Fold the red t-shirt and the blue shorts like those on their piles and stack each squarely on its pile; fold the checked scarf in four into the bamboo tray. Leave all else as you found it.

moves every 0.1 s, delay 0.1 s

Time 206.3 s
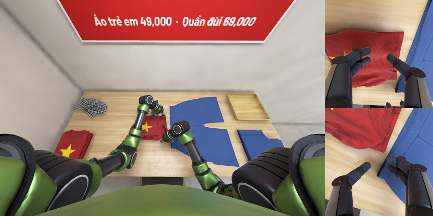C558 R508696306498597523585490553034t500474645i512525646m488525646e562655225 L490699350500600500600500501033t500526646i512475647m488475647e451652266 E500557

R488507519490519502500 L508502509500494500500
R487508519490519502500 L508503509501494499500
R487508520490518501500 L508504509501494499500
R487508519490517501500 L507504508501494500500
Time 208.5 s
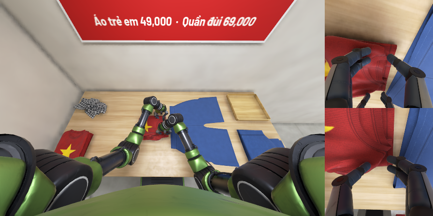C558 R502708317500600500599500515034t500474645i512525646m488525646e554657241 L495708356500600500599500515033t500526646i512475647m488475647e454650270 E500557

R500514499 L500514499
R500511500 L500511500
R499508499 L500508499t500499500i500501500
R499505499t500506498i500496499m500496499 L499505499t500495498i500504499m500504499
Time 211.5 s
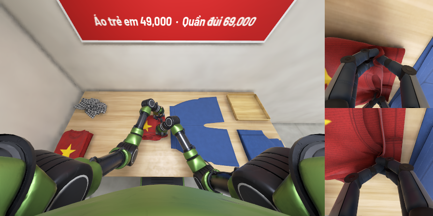C558 R498714317500600500599500515000t500502639i512502643m488502643e553657242 L491714355500600500599500515000t500503640i512492644m488493644e452651269 E500557

R491488498 L491488498i500520490
R489484497 L489484498
R487482497i500484491m500484491 L487482497m500518491
R487482497 L487482497
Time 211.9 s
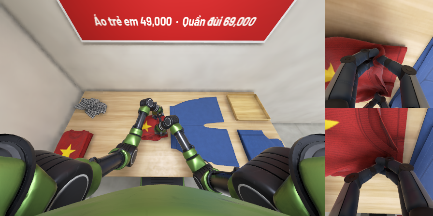C558 R495711316500600500599500515000t500502639i512502643m488502643e553657243 L488711355500600500599500515000t500503640i512492644m488493644e451651268 E500557

R489485498 L489485497
hold
R497495499
hold
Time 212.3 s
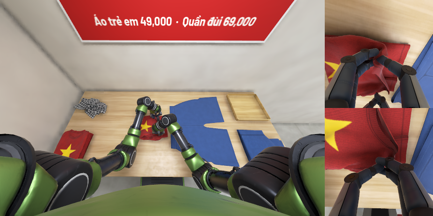C558 R492706316500600501599500515000t500502639i512502643m488502643e552656244 L485706354500600500599500515000t500503640i512492644m488493644e450652267 E500557

Rt500513492i500486493m500486493
Rt500507496i500491496m500491496
Rt500502499i500496498m500496498
Rt500496502i500500501m500500501
Rt500491504i500505502m500505502
Rt500491504i500505502
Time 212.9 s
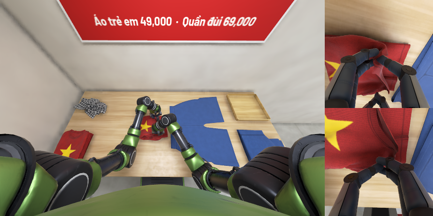C558 R491705316500600500599500515000t500500640i512503644m488503644e552656244 L484706354500600500599500515000t500503640i512492645m488493644e450652267 E500557

hold
hold
Rt500509496i500492497m500493497
Rt500498502i500499501m500500501
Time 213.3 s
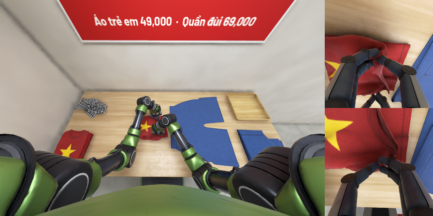C558 R491705316500600500599500515000t500492643i512508646m488507646e552656244 L484706354500600500599500515000t500503640i512492645m488493644e450652267 E500557

Rt500499502i500498501m500498501
Rt500498503m500500502
Rt500501501
Rt500511495i500490496m500491496
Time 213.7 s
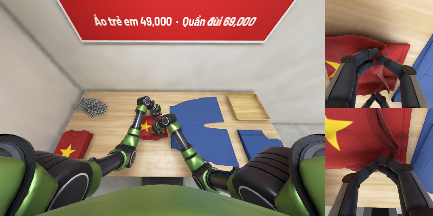C558 R491705316500600500599500515000t500493645i512505647m488505647e552656244 L484706354500600500599500515000t500503640i512492645m488493644e450652267 E500557

Rt500522487i500481490m500482490
Rt500528481i500475486m500476486
Rt500521487i500482490m500482490
Rt500512492i500489494m500489494
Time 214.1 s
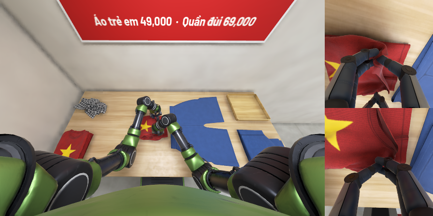C558 R491705316500600500599500515000t500501641i512499644m488500644e552656244 L484706354500600500599500515000t500503640i512492645m488493644e450652267 E500557

Rt500504497i500495497m500495497
Rt500499500i500500499m500500501
Rt500494502i500504501m500504501
Rm500503501
Rm500503501
Ri500502501
Rt500496501
Ri500503501
hold
Rt500496502
hold
Ri500502501
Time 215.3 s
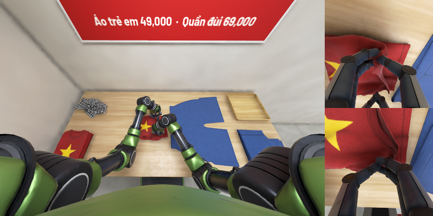C558 R491705316500600500599500515000t500496642i512503645m488503646e552656244 L484706354500600500599500515000t500503640i512492645m488493644e450652267 E500557

hold
Rt500504498i500496499m500496498
Rt500516491i500486493m500487493
Rt500526483i500478487m500479487
Rt500523486i500481489m500481489
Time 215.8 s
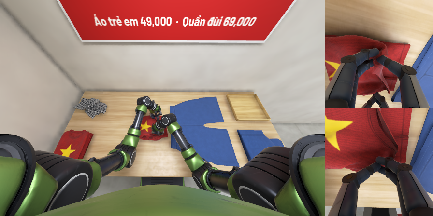C558 R491705316500600500599500515000t500497642i512502645m488502645e552656244 L484706354500600500599500515000t500503640i512492645m488493644e450652267 E500557

Rt500514492i500487493m500487493
Rt500506497i500493497m500493497
Rt500501500i500498500m500498500
Rt500494503i500503502m500503502
Rt500493503i500504502m500504502
Rt500494502
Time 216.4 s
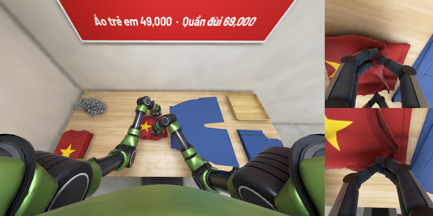C558 R491705316500600500599500515000t500497641i512502646m488502646e552656244 L484706354500600500599500515000t500503640i512492645m488493644e450652267 E500557

R501498499501500500500t500491502i500507501m500507501
R501495499502500500500t500485503i500515502m500515502
R503492499503500500500t500482502i500519501m500518501
R504489500504500501500
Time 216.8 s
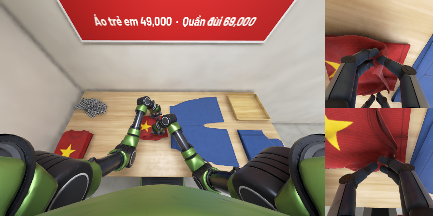C558 R492705316500600502599500515008t500486644i512511647m488511647e552656244 L484706354500600500599500515000t500503640i512492645m488493644e450652267 E500557

R506489501505500501500
R508490502506500501500t500498500i500503499
R511492505507500501500
R513495508507500501500m500500499
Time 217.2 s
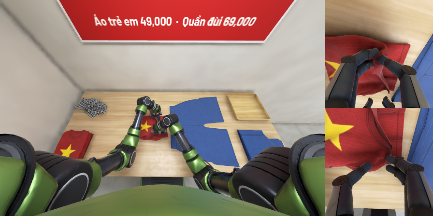C558 R494702317499600507599500515029t500476645i512522647m488522647e554657241 L484706354500600500599500515000t500503640i512492645m488493644e450652267 E500557

R515497512507500501500t500501501
R516499514506500501500
R513500513505500500500t500501501i500499500m500499500
R509501509504500500500t500501500
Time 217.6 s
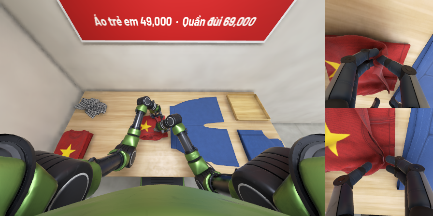C558 R498701321497599514599500515028t500477645i512522647m488522647e555657239 L484706354500600500599500515000t500503640i512492645m488493644e450652267 E500557

R505506504503500500500
R502512501
R500516499
R500519499
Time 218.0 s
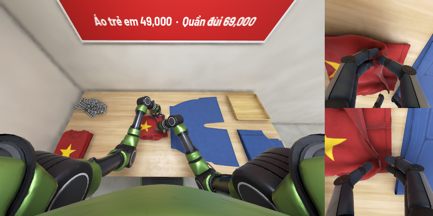C558 R500703323497599517599500515027t500477645i512521647m488521647e555657238 L484706354500600500599500515000t500503640i512492645m488493644e450652267 E500557

R500517499
R500515499
hold
hold
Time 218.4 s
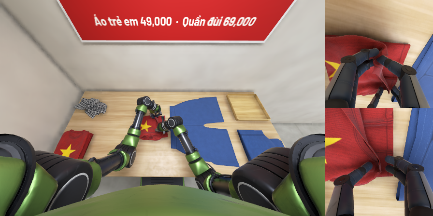C558 R500709323497598517599500515027t500478645i512521647m488521647e555657238 L484706354500600500599500515000t500503640i512492645m488493644e450652267 E500557

hold
R500500499
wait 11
Ri500499500m500499500
Rt500505500i500495500m500495500
hold
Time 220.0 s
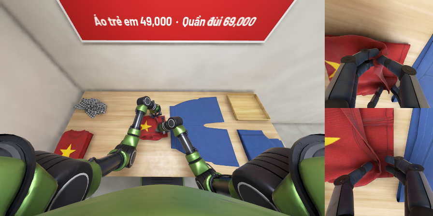C558 R500709323497598517599500515026t500478645i512521647m488521647e555657238 L484706354500600500599500515000t500503640i512492645m488493644e450652267 E500557

Ri500495500m500495500
Rt500505500i500495500m500495500
Rt500505500i500495500m500495500
Rt500505500i500495500m500495500
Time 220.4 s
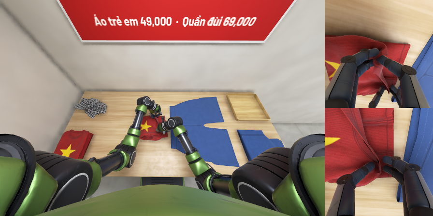C558 R500709323497598517599500515014t500484645i512515647m488515647e555657238 L484706354500600500599500515000t500503640i512492645m488493644e450652267 E500557

Rt500505500i500495500m500495500
Rt500505500i500495500m500495500
Rt500505500i500495500m500494500
Rt500505500i500495500m500494500
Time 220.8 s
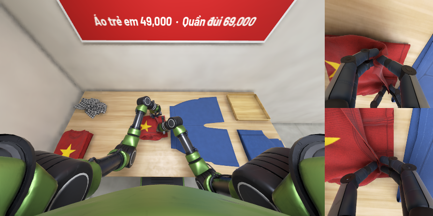C558 R500709323497598517599500515003t500490645i512510647m488509647e555657238 L484706354500600500599500515000t500503640i512492645m488493644e450652267 E500557

Rt500505500i500494500m500494500
Rt500505500i500494500m500494500
Rt500506499i500493499m500494499
Rt500509496i500492496m500492496
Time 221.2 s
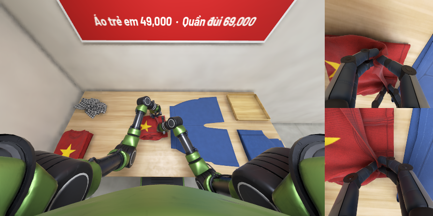C558 R500709323497598517599500515000t500492647i512506648m488505648e555657238 L484706354500600500599500515000t500503640i512492645m488493644e450652267 E500557

Rt500521488i500482491m500483491
Rt500531479i500474485m500474485
Rt500533478i500472484m500473484
Ri500472484
hold
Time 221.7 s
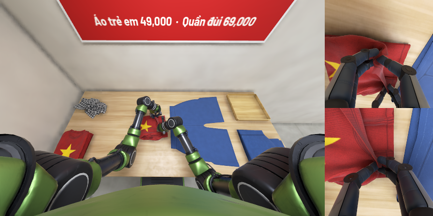C558 R500709323497598517599500515000t500494646i512505647m488503647e555657238 L484706354500600500599500515000t500503640i512492645m488493644e450652267 E500557

hold
hold
R496497499 L498497498
R492493498500500501500 L496495498501500500500
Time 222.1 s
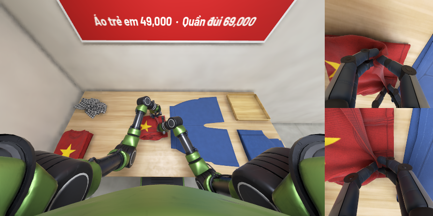C558 R500709323497598517599500515000t500494646i512505647m488503647e555657238 L484706354500600500599500515000t500503640i512492645m488493644e450652267 E500557

R486487497500500503500 L492491497
R480482495500499504500 L488488497502500500500
R475478495501499505500 L484483496
R471474494501499506500 L481480495502500500500
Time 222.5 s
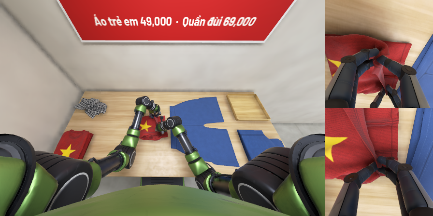C558 R496706322495598517599502515000t500494646i512505647m488503647e555657238 L482704354500600501599500515000t500503640i512492645m488493644e449652265 E500557

R468472494501499506500 L479478494502500501500
R467471493500499507500 L478477494503500501500
R467471493500499507500 L477476495
R467471493500499507500 L476476495503500501500
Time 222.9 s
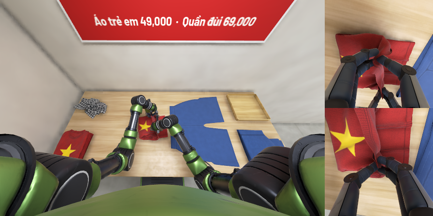C558 R486698320489598518598508516000t500494646i512505647m488503647e554657240 L476697352500600504599500515000t500503640i512492645m488493644e448653263 E500557

R468471494501499507500 L475475494
R468471494501498506500 L474474494503500500500
R468471493501498506500 L473473494503500500500
R467470494501498506500 L472473494504500501500
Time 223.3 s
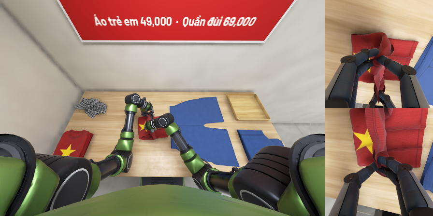C558 R476689318482597518597515517000t500494646i512505647m488503647e552657243 L468689351499600507599500515000t500503640i512492645m488493644e446654260 E500557

R468470494502499507500 L471472494504500501500
R468470494502499507500 L469472494504500501500
R468470494502499507500 L468471494504500501500
R469471494502498506500 L468470494504500501500
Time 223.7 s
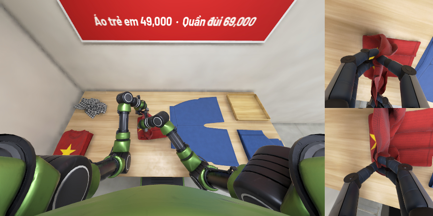C558 R465679317475595519596521519000t500494646i512505647m488503647e549656247 L459681349499599511599499515000t500503640i512492645m488493644e444654259 E500557

R471472495502498506500 L469471495504500501500
R474475495502498505500 L471474495503500501500
R479479496502499505500 L477479496503500501500
R484484496 L483484496
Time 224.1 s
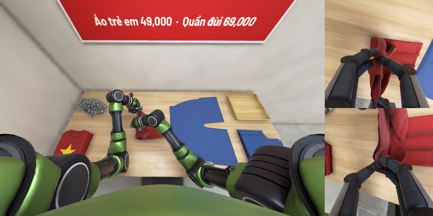C558 R456671316469593521594527521000t500494646i512505647m488503647e545655250 L449672348498599516599499515000t500503640i512492645m488493644e442654259 E500557

R491490497 L490489497
L495494498
hold
hold
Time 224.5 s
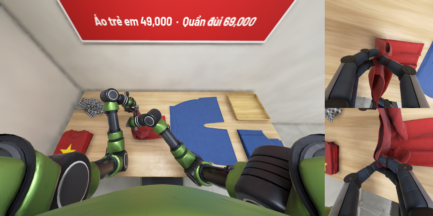C558 R451667315466592522593529522000t500494646i512505647m488503647e543655251 L444668347498598517599500515000t500503640i512492645m488493644e441654260 E500557

hold
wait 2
R501499499
L502499499
hold
